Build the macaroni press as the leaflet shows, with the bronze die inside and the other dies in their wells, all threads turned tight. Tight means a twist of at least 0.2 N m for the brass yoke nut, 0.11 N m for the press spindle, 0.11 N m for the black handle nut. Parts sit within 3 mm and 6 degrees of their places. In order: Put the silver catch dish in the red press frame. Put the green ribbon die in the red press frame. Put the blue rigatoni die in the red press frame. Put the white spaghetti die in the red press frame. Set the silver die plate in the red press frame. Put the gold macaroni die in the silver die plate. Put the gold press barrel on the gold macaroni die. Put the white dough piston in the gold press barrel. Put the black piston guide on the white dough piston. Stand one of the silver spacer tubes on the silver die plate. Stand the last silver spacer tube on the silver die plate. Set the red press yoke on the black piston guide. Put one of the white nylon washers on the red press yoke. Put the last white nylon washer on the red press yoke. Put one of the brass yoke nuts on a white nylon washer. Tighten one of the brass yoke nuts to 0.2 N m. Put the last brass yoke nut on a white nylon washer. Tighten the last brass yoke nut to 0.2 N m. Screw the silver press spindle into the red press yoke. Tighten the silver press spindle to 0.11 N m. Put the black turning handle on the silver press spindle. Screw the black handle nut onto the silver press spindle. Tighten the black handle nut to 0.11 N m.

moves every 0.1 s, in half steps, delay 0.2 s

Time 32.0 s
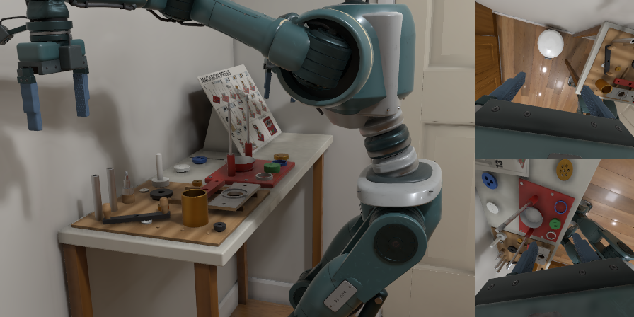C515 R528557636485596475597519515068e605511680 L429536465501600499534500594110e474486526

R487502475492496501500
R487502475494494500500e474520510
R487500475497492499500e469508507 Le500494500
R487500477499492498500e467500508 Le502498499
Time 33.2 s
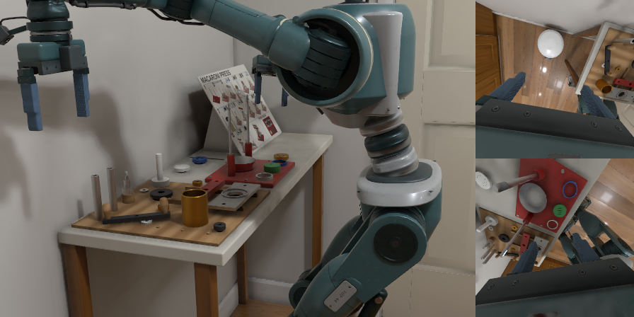C515 R522558623493596474594515529068e585513684 L429536465501600499534500594110e474485526

R500498504511498496500e480468497
R500498506511498496500e484470497
R499498509512498498500e486472497
R500500513512500498500e487474494
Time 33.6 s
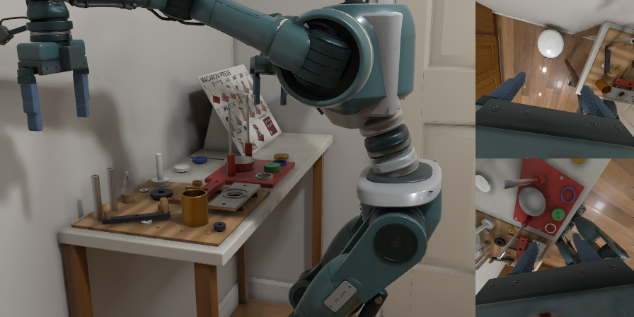C515 R522558624496598482594509533068e580507684 L429536465501600499534500594110e474485525

R502498512511500496500e490474495
R500498513511500496500e492472496
R500498513510502498500e496474495
R500496513508502499500e500476494
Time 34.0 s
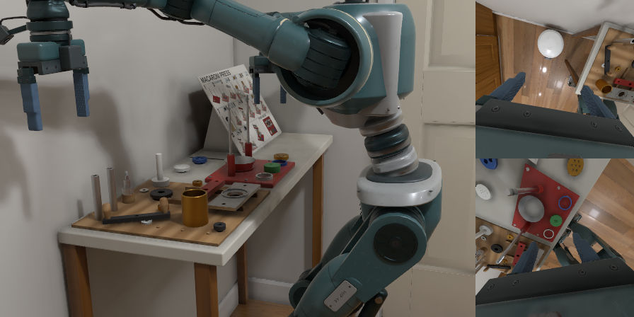C515 R522557627499600492594504533068e578501683 L429536465501600499534500594110e474485526

R502496510508502499500e498480494
R502498510508502499500e499484496
R501498508e498488494
R500498506504500499500e499492498
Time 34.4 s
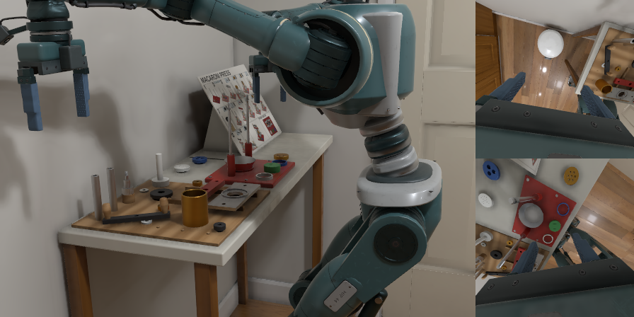C515 R522557630499600498595501532068e578496682 L429536465501600499534500594110e474485525

Re500494500
R501500502
hold
hold
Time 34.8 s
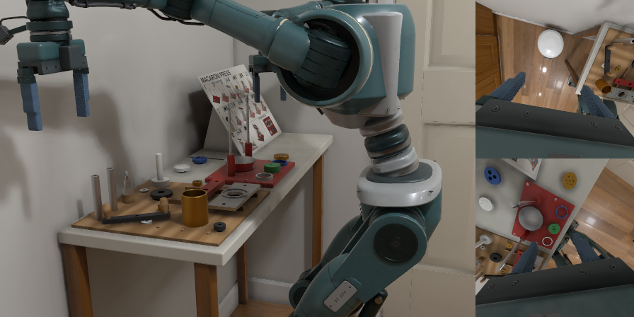C515 R522556630500600500595500532068e578495681 L429536465501600499534500594110e474485525

R490504502500504500500
R476508505500508500500
R453516507500512500500
R433524510502518499500
R418530515502522499500e433484486
